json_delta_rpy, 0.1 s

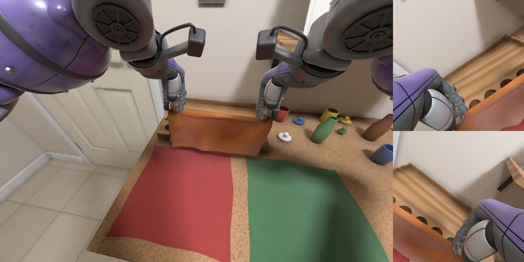R 493 -104 172, 0 0 -100, 100 -1 0, 0, tips 14 48 122, 18 56 126, 4 55 124, -12 50 122. L 497 102 172, 0 0 -100, -100 1 0, 0, tips 15 -48 121, 24 -55 125, 5 -56 124, -12 -51 122. Base. Head 8 42. Camera 213 12 362, 74 10 -67, 14 -99 0

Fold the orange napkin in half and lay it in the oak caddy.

{"base": {"forward": 0.5, "left": 3.1, "turn_left": 0.0}}
